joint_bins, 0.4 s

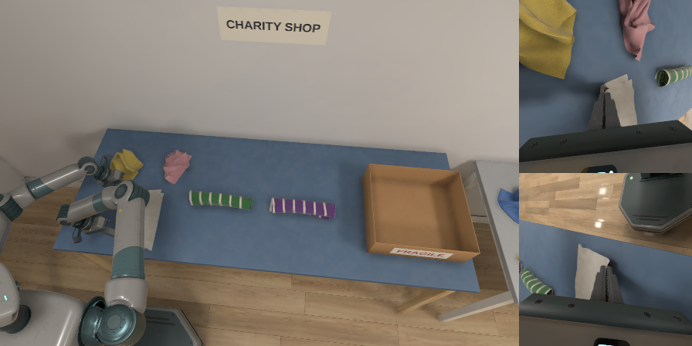R joints 89 -11 -115 90 94 -96 99, 462 43 860, 1 -52 -85, -3 85 -52, 2. L joints 71 28 -83 77 96 -61 -136, 699 54 859, 3 -52 -85, 3 -85 52, 2. Torso joints 733. Base. Camera -2 -655 2245, 53 7 -85, 10 -100 -2

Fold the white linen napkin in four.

122 116 124 110 130 121 123 11 121 134 133 125 135 132 113 10 128 128 128 128
